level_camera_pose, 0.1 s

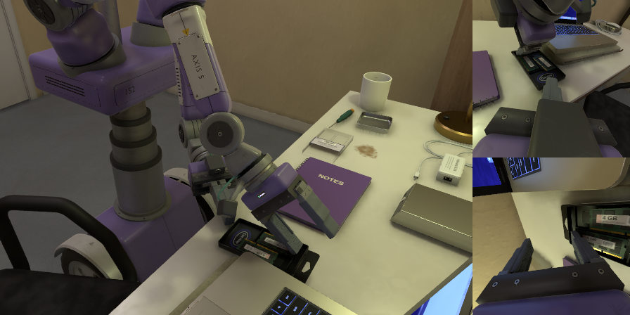R 130 459 477, 66 64 -39, -56 77 32, 75. L -8 489 561, 32 30 -90, -94 1 -33, 0. Camera 512, 1 54 84, 100 -1 0
R532615369566564461444577532075 L498622390532530410406501467000

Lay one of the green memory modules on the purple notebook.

R532616369566564461444577532075
